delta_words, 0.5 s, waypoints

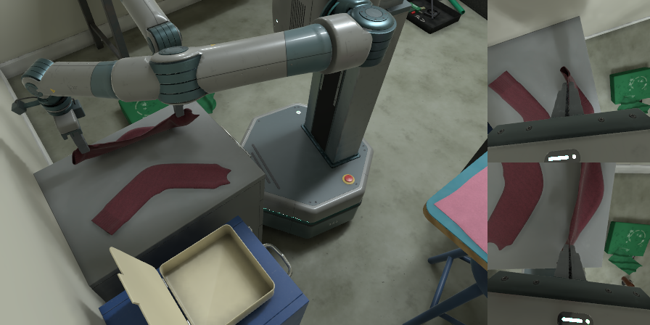R -211 827 803, -2 100 3, -47 -3 88, 2. L -466 826 667, -2 100 4, -47 -4 88, 3. Base. Camera 893, -1 81 59, 100 2 0

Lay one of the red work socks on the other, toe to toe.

R right 18 up 85 near 36 tipaway 0 close 2 L right 17 up 85 near 32 tipaway 0 close 2 B500500500
